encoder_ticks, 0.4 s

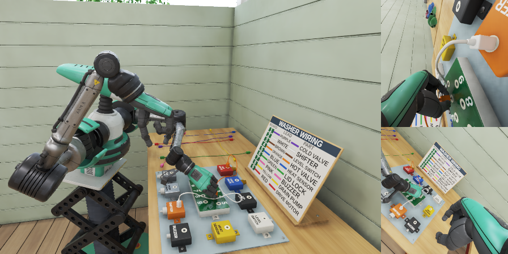R joints 110 73 -46 90 102 -108 -7, 428 -390 379, -1 0 -100, 85 53 -1, 16, tips 15 25 124, 15 68 126, 7 43 74, -10 40 66, -21 39 60. L joints 98 1 -99 86 32 -70 33, 571 -140 56, 57 37 -73, -58 81 -4, 1, tips 13 -37 124, 18 -60 126, 7 -45 63, -10 -43 56, -22 -42 51. Torso joints 206. Base. Camera 593 -904 594, -14 94 -32, 99 15 0
3298,2881,1526,3067,3208,822,1964,16,15,25,124,15,68,126,7,43,74,-10,40,66,-21,39,60,3163,2064,922,3031,2407,1251,2418,1,13,-37,124,18,-60,126,7,-45,63,-10,-43,56,-22,-42,51,206,0,0,2048

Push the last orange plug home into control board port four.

3299,2881,1526,3066,3208,821,1964,16,15,25,124,15,68,126,6,43,73,-10,40,66,-21,39,59,3160,2067,922,3032,2410,1255,2418,0,18,-56,117,20,-38,118,7,-45,63,-10,-43,56,-22,-42,51,206,0,0,2048
